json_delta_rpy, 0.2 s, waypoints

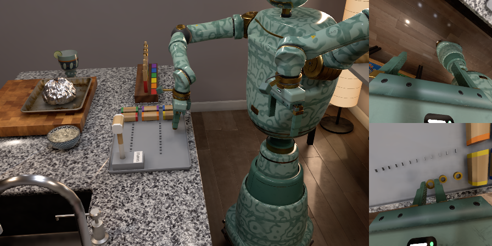R 479 -60 49, 19 -6 -98, -27 -96 0, 20. L 297 403 273, 0 0 -100, 0 -100 0, 110. Base. Camera 870 1189 837, -28 -81 -52, -94 34 -2

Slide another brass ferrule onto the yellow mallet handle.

{"right": {"position": {"x": -0.3, "y": -39.0, "z": 28.4}, "rotation": {"roll": 0.4, "pitch": -0.3, "yaw": -0.2}, "grip": 0.00}, "left": {"position": {"x": 0.1, "y": -0.2, "z": -0.2}, "rotation": {"roll": 0.0, "pitch": -0.2, "yaw": 0.0}}, "base": {"forward": -0.3, "left": -0.6, "turn_left": 0.0}}
